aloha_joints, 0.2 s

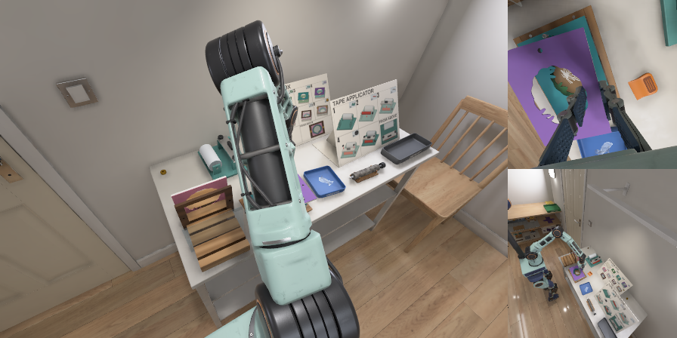R joints 9 47 -30 99 -147 -42 -142, 470 -263 107, 0 0 -100, 100 -8 0, 26. Torso joints 430. Base. Head -29 46. Camera -9 96 768, 61 -33 -72, -48 -88 0
[0.158, 0.828, -0.520, 1.732, -2.558, -0.741, -2.475, 0.19, 0.430, 0.000, 0.000, 0.000, -0.500, 0.799]

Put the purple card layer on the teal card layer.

[0.134, 0.837, -0.504, 1.719, -2.573, -0.744, -2.486, 0.09, 0.430, 0.000, 0.000, 0.000, -0.500, 0.799]
